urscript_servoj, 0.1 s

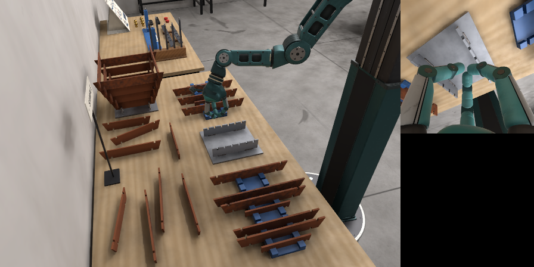R joints 16 20 69 27 -68 125, 516 -86 127, -8 -6 -99, -82 -56 10, 5, tips 0 -14 149, 8 5 149, -8 4 149. Torso joints 834. Base. Camera 720 937 851, -10 -78 -62, -99 16 -5
servoj([0.2745, 0.3567, 1.2054, 0.4788, -1.1910, 2.1777])
rq_move(247)
set_thumb([0.000, -0.014, 0.149])
set_index([0.008, 0.005, 0.149])
set_middle([-0.008, 0.004, 0.149])
set_torso([0.834])
set_base([0.000, 0.000, 0.0000])

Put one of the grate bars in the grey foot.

servoj([0.2724, 0.3586, 1.2011, 0.4775, -1.1891, 2.1783])
rq_move(223)
set_thumb([0.000, -0.018, 0.153])
set_index([0.016, 0.009, 0.153])
set_middle([-0.016, 0.009, 0.153])
set_base([0.004, 0.000, 0.0416])
